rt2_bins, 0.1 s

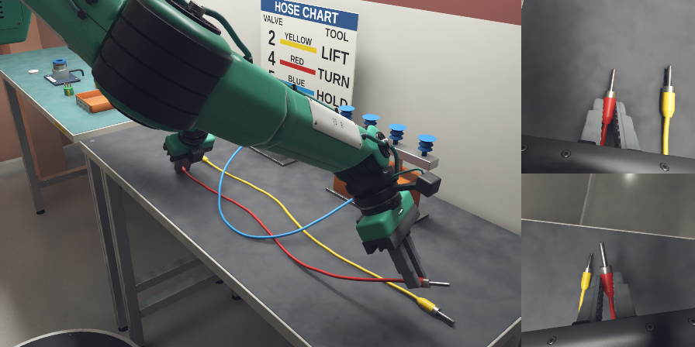R 462 -705 92, 16 -51 -85, -95 -31 1, 14. L 438 -31 15, 2 51 -86, 100 -3 0, 14. Base. Camera -83 -1027 581, 54 70 -47, 79 -61 0

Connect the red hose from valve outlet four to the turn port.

0 128 128 128 128 128 128 255 127 128 131 128 128 128 255 128 128 128
